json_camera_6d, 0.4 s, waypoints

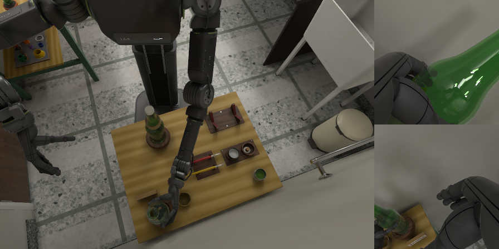R -328 83 578, 74 32 60, -40 92 0, 81, tips 13 -10 103, 18 89 104, 3 90 105, -11 90 102, -24 88 86. L -109 324 785, -82 51 -27, -57 -77 29, 74, tips 14 5 104, 18 -87 105, 3 -78 106, -11 -78 103, -24 -89 84. Base. Camera 998, 2 -36 -93
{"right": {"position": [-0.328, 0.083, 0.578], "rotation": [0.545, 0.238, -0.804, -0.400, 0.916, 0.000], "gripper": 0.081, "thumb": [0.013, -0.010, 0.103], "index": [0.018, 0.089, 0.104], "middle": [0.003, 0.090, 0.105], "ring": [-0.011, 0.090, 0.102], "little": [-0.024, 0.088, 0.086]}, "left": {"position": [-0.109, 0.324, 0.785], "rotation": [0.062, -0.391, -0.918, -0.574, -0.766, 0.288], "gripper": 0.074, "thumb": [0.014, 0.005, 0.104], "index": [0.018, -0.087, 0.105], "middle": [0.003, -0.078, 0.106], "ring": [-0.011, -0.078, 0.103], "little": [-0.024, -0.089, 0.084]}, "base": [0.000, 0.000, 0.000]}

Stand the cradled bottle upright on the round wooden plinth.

{"right": {"position": [-0.328, 0.083, 0.578], "rotation": [0.546, 0.238, -0.803, -0.400, 0.916, -0.001], "gripper": 0.081, "thumb": [0.013, -0.010, 0.103], "index": [0.018, 0.089, 0.104], "middle": [0.003, 0.090, 0.105], "ring": [-0.011, 0.090, 0.102], "little": [-0.024, 0.088, 0.086]}, "left": {"position": [-0.108, 0.324, 0.785], "rotation": [0.062, -0.389, -0.919, -0.574, -0.767, 0.286], "gripper": 0.077, "thumb": [0.014, 0.007, 0.104], "index": [0.018, -0.089, 0.104], "middle": [0.003, -0.080, 0.106], "ring": [-0.011, -0.081, 0.103], "little": [-0.024, -0.092, 0.083]}, "base": [0.000, 0.000, 0.000]}
